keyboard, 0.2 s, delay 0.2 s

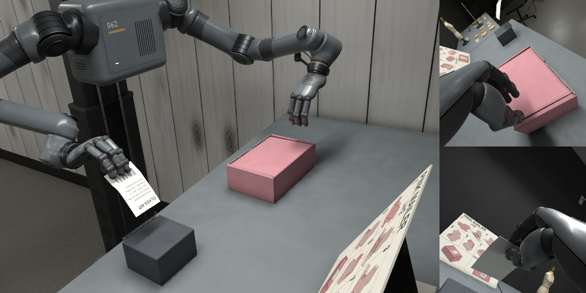R -250 416 788, 70 49 -52, 39 -87 -30, 0, tips 17 43 122, 24 55 124, 6 57 124, -13 55 120. L 201 469 1145, -8 100 4, 60 1 80, 23, tips 16 -27 124, 25 -67 125, 6 -67 125, -14 -67 121. Base. Camera 627, -4 43 90, 100 8 0

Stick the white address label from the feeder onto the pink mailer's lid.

R> d15 r1 w8 q1
